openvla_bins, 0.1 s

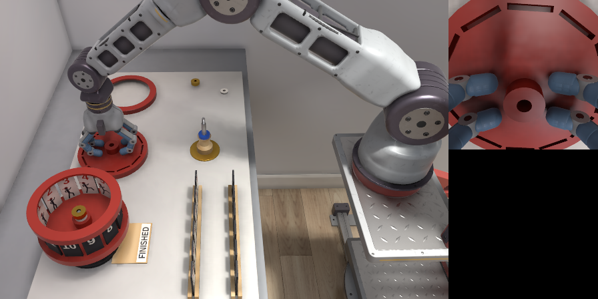R -292 1 1074, 0 70 72, 100 -7 7, 42, tips 18 -29 131, 18 29 130, -18 29 130, -18 -29 131. Base. Camera 807, 0 -70 -72

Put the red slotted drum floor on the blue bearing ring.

128 128 128 128 128 128 83 128 130 128 128 127 128 128 127 128 128 129 128 128 128 128
